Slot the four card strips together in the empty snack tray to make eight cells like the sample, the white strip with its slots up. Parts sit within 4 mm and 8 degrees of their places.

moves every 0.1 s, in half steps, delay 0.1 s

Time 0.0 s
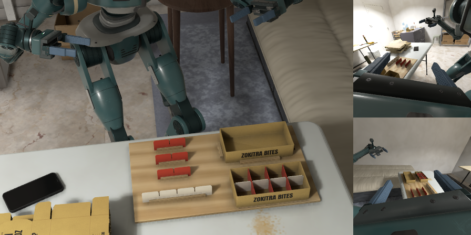C542 R424738589598507480484465408110e347781654 L540750637420508440447538576110e549781726

hold
B502502497
B506506489
B512513479
B518520468
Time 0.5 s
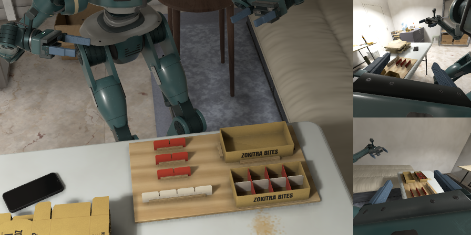C542 R424738589597507478481465408110e349781656 L541750633418508443449538577110e553781722

B523525459
B527529452
B530532447
B533534443
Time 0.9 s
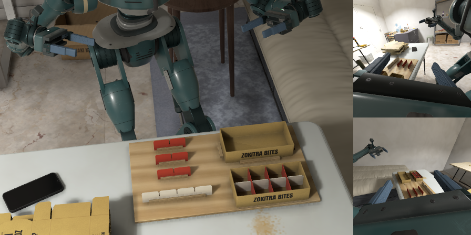C542 R426738589593507465469465411110e361781665 L548750617411508454460538584110e572781703

B533534442
B533534442
B531532446
B527528453
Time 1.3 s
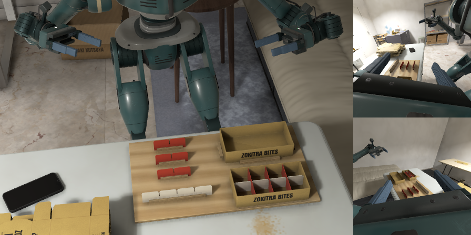C542 R428738588586507450455465418110e377781674 L553750595405508470475538589110e591781677

B522523460
B517518468
B512513478
B506507489
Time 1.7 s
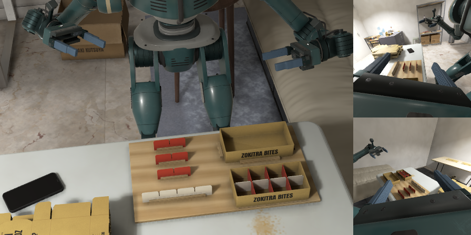C542 R429738587581507442447465423110e386781678 L554750582403508479484538591110e599781660

hold
hold
hold
hold
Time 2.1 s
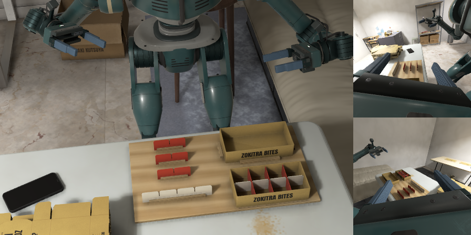C542 R429738587581507441447465423110e386781678 L554750582402508479484538591110e600781659

R511510492504496499460 L498502498504500501460
R524520484508490499460 L491504495509500505460
R542534473514482500460 L487508492513500508460
R558546467518478499460 L484512488518498511460
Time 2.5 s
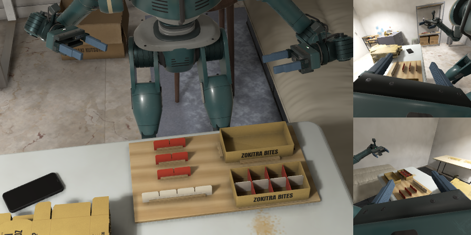C542 R434742584585510447452470417089e383780675 L553751581402506480483532593089e599782659

R571554465521474503460 L480514487524498512460
R578554468521472507460 L476516488526498514460
R583554473522472513460 L476516486527500516460
R582554477521474517464 L476518486527498516464
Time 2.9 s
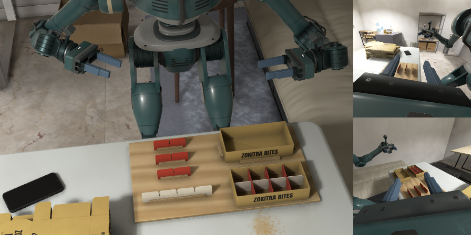C542 R450754577592520467471482406053e374774659 L548754578402500480480513597053e597784659

R578552484517474522500 L476516486527498516500
R573552489516476524500 L476516486529498516500
R565550490514480528500e509484401 L477516483529498516500
R560550493511480531500e528498405 L478516485527498516500
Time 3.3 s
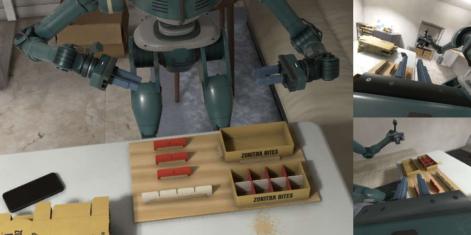C542 R465765574591539487490490401026e371768637 L543757575403493478478490597026e594786658

R552548496509482533500e537506413 L478516485527500516500
R544548497507484533500 L478518485526500514500
R536548497507488533500 L477518483526498514500
R530548495505488536500 L475520484527498516500
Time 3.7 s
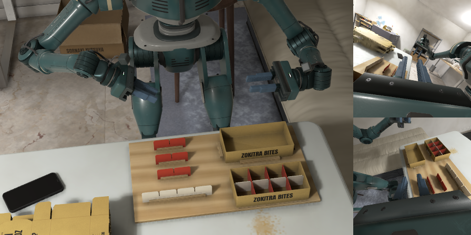C542 R475775573580560500503496400026e379769621 L538761571404487475480469593026e591788658

R521546495501490536500 L476520486527498516500
R517544493501492536500 L478520485528498514500
R509546493500494536500 L477522483528498514500
R502546490498494537500 L477522483526498514500
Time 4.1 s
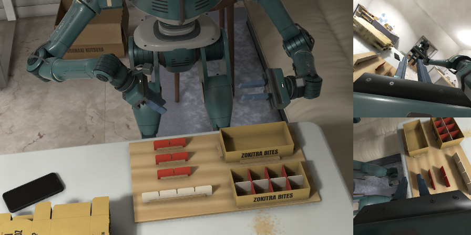C542 R479785572561579506510500401026e388768609 L533765568406482471484449584026e588790658

R494546487498496537500 L478526485524498514500
R490546485495498535500 L480526487524498512500
R490542487495500531500 L484528488520500511500
R490534489496500525500 L487524492516500510500
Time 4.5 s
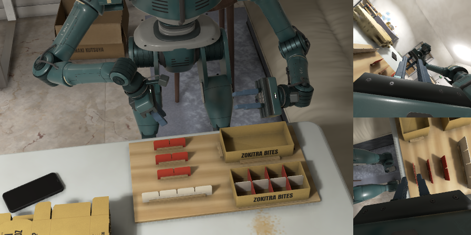C542 R477795569539592505512500401026e394767603 L529770565408478467489434574026e585792658

R493524491497500519500 L489520494511500506500
R495516495498500512500 L493514495507500503500
L497506496502500502500
hold
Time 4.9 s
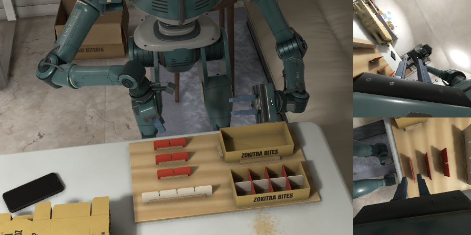C542 R476798568530595504513500401026e396766601 L527774564409477466491430570026e583793658

hold
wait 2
R502514502
R506530501
R510548502
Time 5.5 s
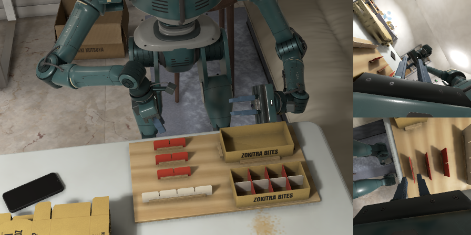C542 R476800568530595504513500401026e396767602 L527774564409477466491430570026e583793658

R514558502
R516560502500502500500
R516552502
R512538502
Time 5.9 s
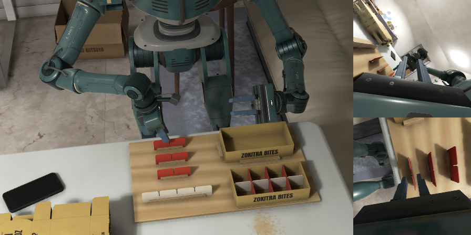C542 R479810569530595504512500401026e398771603 L527774564409477466491430570026e583793658

R508524501
R504512501
hold
hold
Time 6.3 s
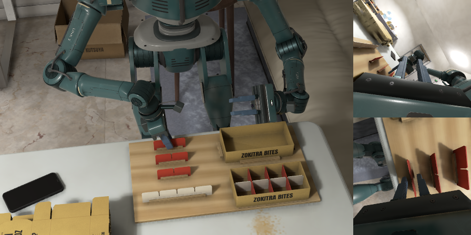C542 R480816569530595503512500401026e399773604 L527774564409477466491430570026e583793658

R500500500500500500474
hold
hold
hold
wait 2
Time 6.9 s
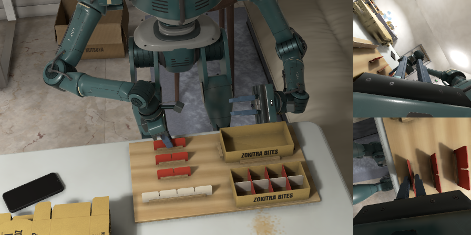C542 R480816569530595503512500401006e399773604 L527774564409477466491430570026e583793658

hold
hold
hold
hold
R498484500
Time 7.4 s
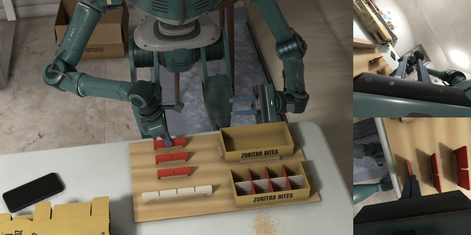C542 R481816569530595503512500401001e399773604 L527774564409477466491430570026e583793658

R500464500
R508448499505504491500
R514442498510506484500
R520448499514510476500
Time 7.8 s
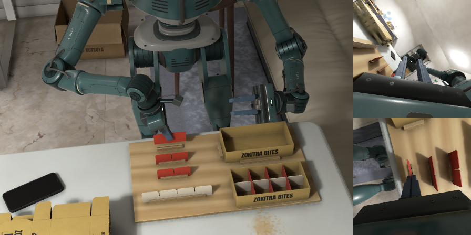C542 R482807569536593506510502400001e399771603 L527774564409477466491430570026e583793658

R524456498518512471500e502512510
R526464498519514469500
R526466496518514469500
R526468496518514471500
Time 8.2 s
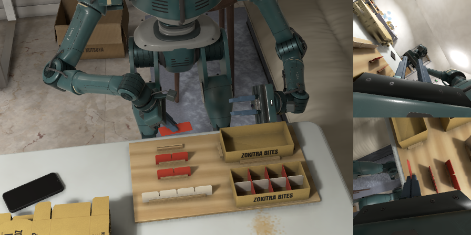C542 R487799568553584512503512401001e399773604 L527774564409477466491430570026e583793658

R526468496518512469500
R526470496518512469500
R524472496518514469500
R524470496518514469500
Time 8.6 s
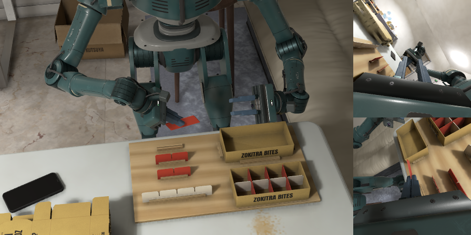C542 R493792567574566515497526404001e399777608 L527774564409477466491430570026e583793658

R524470496518514469500
R525470494518512471500
R525470494518512471500
R523470494518514469500
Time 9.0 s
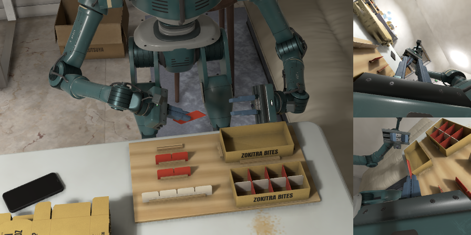C542 R497786567586549515495538408001e401780611 L527774564409477466491430570026e583793658

R521470495518514469500
R521470493518514469500
R521470493518512469500
R519472493518512469500
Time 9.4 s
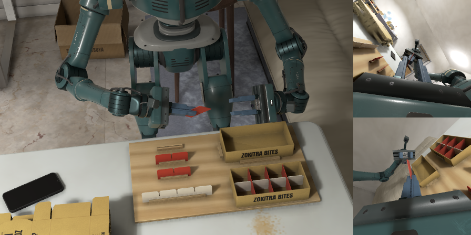C542 R502779565597524510496552414001e405786617 L527774564409477466491430570026e583793658

R519470493518514469500
R521470493518514469500
R519470491518514469500
R519472491518514471500
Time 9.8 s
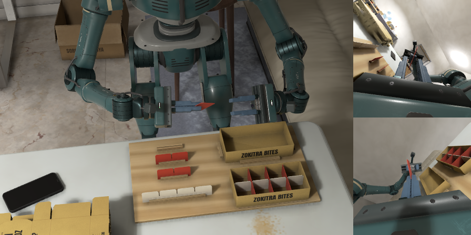C542 R507773563600501502501562422001e411792623 L527774564409477466491430570026e583793658

R517472491516512471500
R513476494514510476500
R509480493513510480500
R507486495508508485500
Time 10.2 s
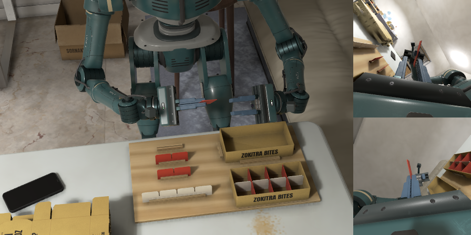C542 R510768562598483493507570429001e417796628 L527774564409477466491430570026e583793658

R506490497504504489500
hold
hold
hold
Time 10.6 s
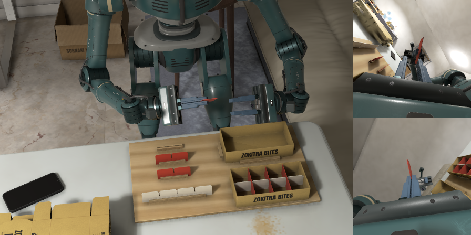C542 R511767561597479491509571430001e420797629 L527774564409477466491430570026e583793658

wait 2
L490492503500498500500
L479484505
L461476508
L449474508500498502500
L444480505
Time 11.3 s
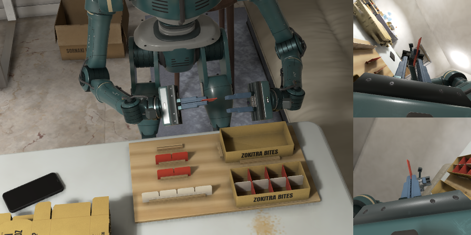C542 R511767561597479491509571430001e419797629 L521770565409477465491430570026e582794659

L449490500
L463496496
L475500496
L488500498
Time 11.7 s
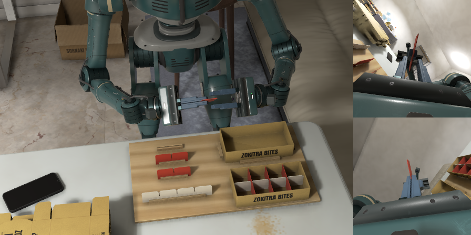C542 R511767561597479491509571430001e419797629 L513768565410476464491429570026e579795657

hold
hold
L500500500500500500474
hold
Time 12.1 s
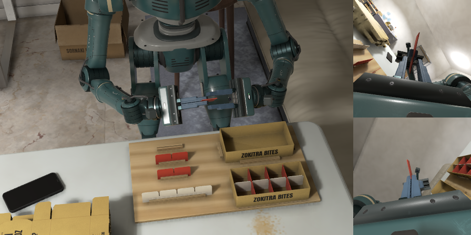C542 R511767561597479491509571430001e419797629 L511768565410476464491429570022e578795657

hold
hold
hold
hold
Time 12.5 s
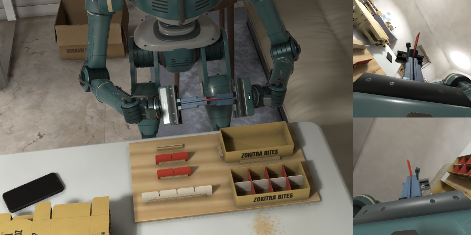C542 R511767561597479491509571430001e419797629 L511768565410476464491429570001e578795657

hold
hold
R500500500500500500513
hold
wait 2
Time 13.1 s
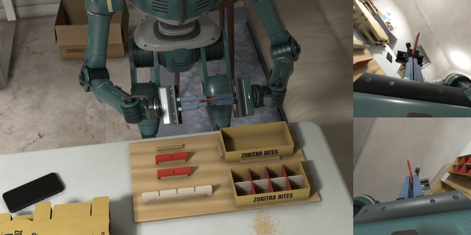C542 R511767561597479491509571430014e419797629 L511768565410476464491429570000e578795657

R492500499 L510498500
R477500497 L525494504502500498500
R458502492498498502512e480496503 L537496504507496491500
R443506484493496509500e468488491 L539500506511492480500
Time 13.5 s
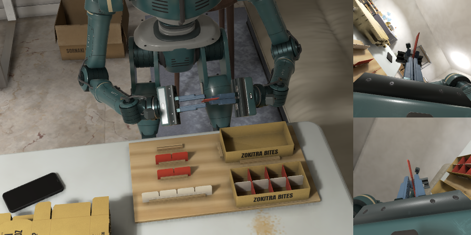C542 R507767561597479491509571430015e417796630 L514767565409478464490429570000e582793658

R441512475488494516500e461480472 L537504504514488474500
R450516467483490523500e462470453 L535506505518486469500
R464520465480488527500e471466444 L533508503519486469500e574444509
R473520466480486529500e479462443 L531508503519488469500e571438503
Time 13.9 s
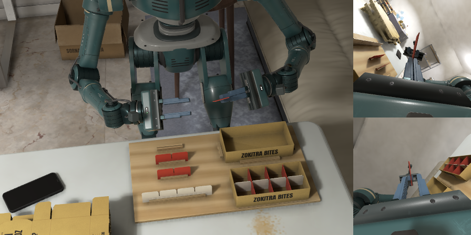C542 R496770555600491498504565424026e410791622 L522768566411500455469426560000e598783661

R477520467480486529500 L531510505519486469500e568432498
R477520467480488529500 L531508505519486467500e564428496
R479522467480488529500 L531508505519486469500
R478520465480488529500 L531508505519488469500
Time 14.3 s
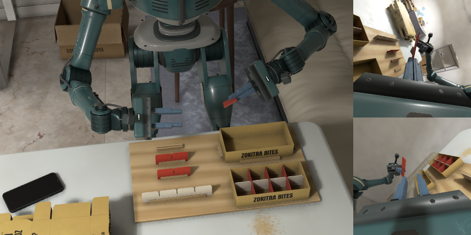C542 R491774549599512507499554416026e407783611 L528770567419527448447428545000e610769660

R480520465480488529500 L531510507519488469500
R480522465478488530500 L531508507519486467500
R480522465478488530500 L531510507519486467500
R478522465480488529500 L533508507519486469500
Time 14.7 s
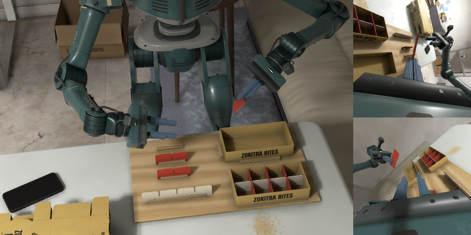C542 R487778542594532512497542409026e407776603 L534772568431549446430437532000e615762658

R478522463480488529500 L533510507519486469500
R478524463480488527500 L533508507519486469500
R478526463480488527500 L532510509519486467500
R476528463480488529500 L536510511519486467500
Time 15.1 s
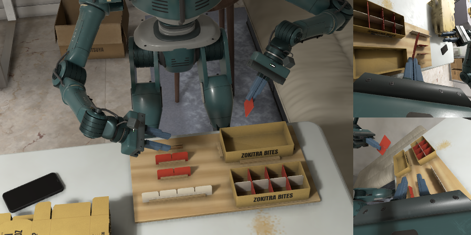C542 R481783534583555514499527404026e409766593 L542774570454572448413454514000e616757650

R474528463480488529500 L536510511519486469500
R474530462480488529500 L536510511519486469500
R472538462480488527500 L536514511519488467500
R470546462480488527500 L536520511519488467500
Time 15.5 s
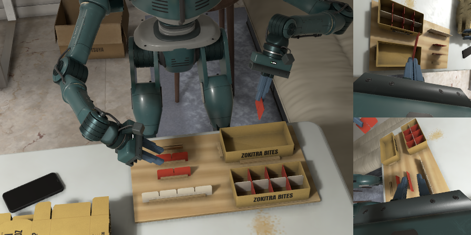C542 R476789526568572512504513401026e412759588 L549776572477587456403474500000e614756642

R470546464482490525500 L536522511518488471500
R473542468483492523500 L532520509514488476500
R478534477488494516500 L524516509511492480500
R485526484492496511500 L517510505508494487500
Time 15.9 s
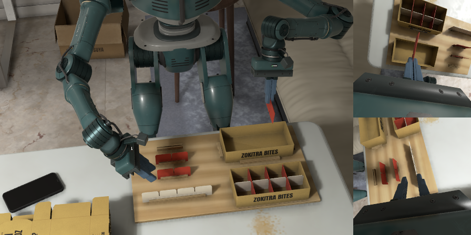C542 R469798519553584507510502401026e415756586 L556780574499594465401495489000e612756637

R493514491495498507500 L509506503505496491500
R497504496
hold
R500500500
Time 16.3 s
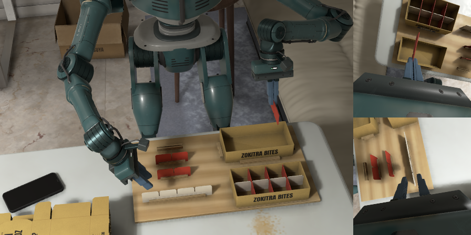C542 R467801517550586506512500401026e416755585 L558781575505595468401501487000e611756636

hold
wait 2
R502518500
R506536501
R509554503 L502500500
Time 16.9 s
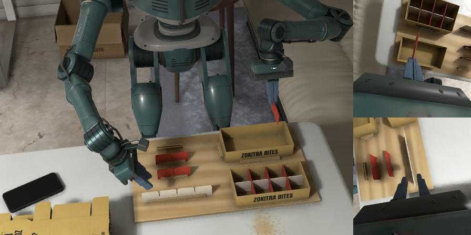C542 R468803517550586506512500401026e417756585 L558781575505595468401501487000e611756636

R508560501
R506552501
R506536501
R502518502
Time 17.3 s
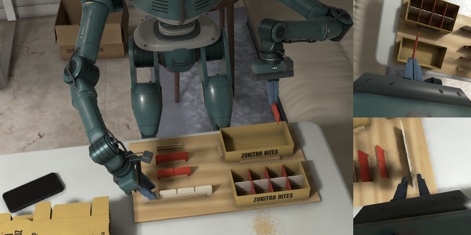C542 R469814518550586506512500401026e421759586 L558781575505595468401501487000e611756636

R502506500
hold
R500500500500498500474
hold
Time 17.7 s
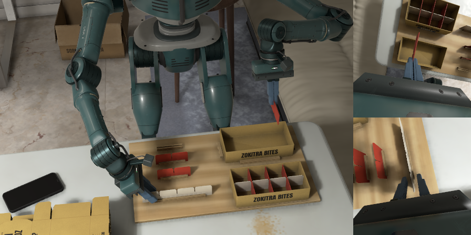C542 R470816518550587506512500401025e421759586 L558781575505595468401501487000e611756636

hold
hold
hold
hold
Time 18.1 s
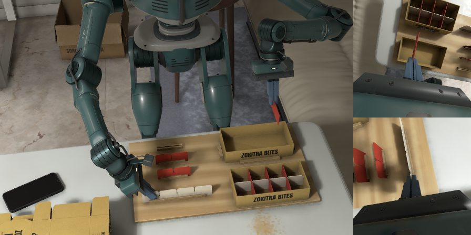C542 R470816518550586506513500401001e421759586 L558781575505595468401501487000e611756636

hold
hold
R500482500
R500462500
R505436503
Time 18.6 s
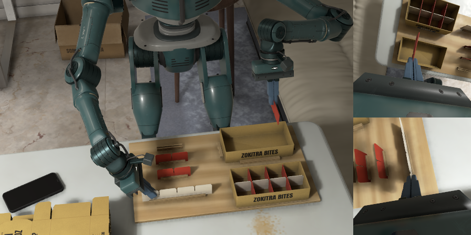C542 R470812518550586506512500401001e420758586 L558781575505595468401501487000e611756636

R512422512
R534428535500500502500e477504508
R555448558
R572470572502500502500
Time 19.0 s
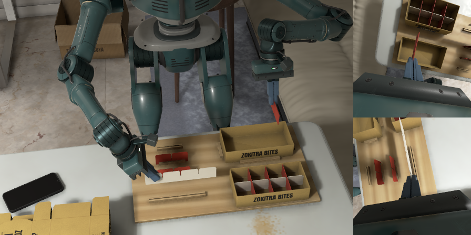C542 R477798524549587506512500401001e415759587 L558781575505595468401500487000e611756636

R574482574502500502500
R577490577500500502500
R577496577500500502500
R576498575500500502500
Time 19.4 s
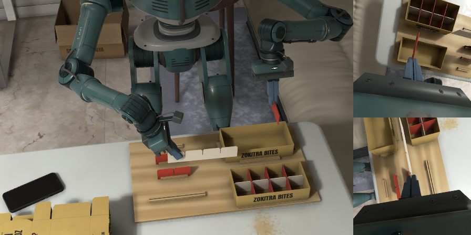C542 R493796540547588506512500401001e416763589 L558781575505595468401501487000e611756636

R578500575
R580500575500500502500e537524506
R580502573
R582504570
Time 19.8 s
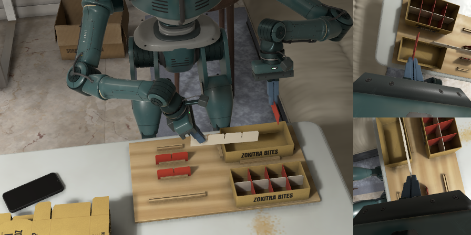C542 R509796555546589506512500401001e423768590 L558781575505595468401501487000e611756636

R580506563
R574510545
R565512528500500502500
R547512513
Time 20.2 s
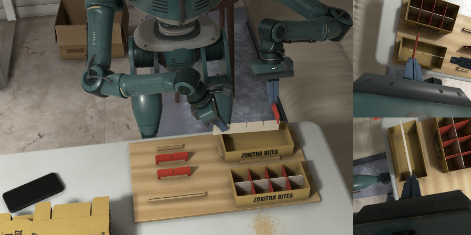C542 R525798565546589506512500401001e434769591 L558781575505595468401501487000e611756636

R531508505
R516506502
hold
R500500500
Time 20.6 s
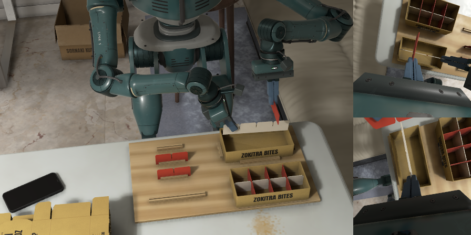C542 R529799566545589506512500401001e437769591 L558781575505595468401500487000e611756636

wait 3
R500502500 L500502500
R500508500 L500506500
R500512500 L500508500
R500512500 L500510500
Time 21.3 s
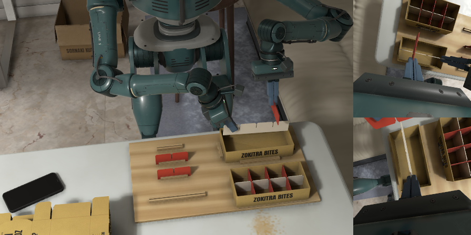C542 R529800566545589506512500401001e437769591 L558782575505595468401501487000e611756636

R500510500 L500510500
R500510500 L500512500500500502500
R500510500 L500512500
R502508500 L500512500
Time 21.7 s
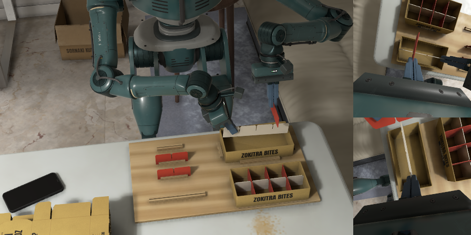C542 R529802566545589506512500401001e437770591 L558784575504595468401500487000e611757637

R502506500 L500512500
R504506501 L500512500
R504508501500500498500 L500512500
R502508502 L500512500
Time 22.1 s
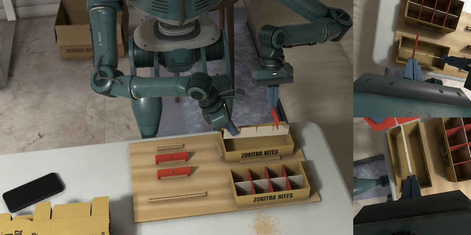C542 R530804566545589506512500401001e437770592 L558787575504595468401500487000e611757638

R500508500500502498500 L500512500
R500508500499500496500 L500512500
R500510498501500496500 L500510500
R498510498 L500510500
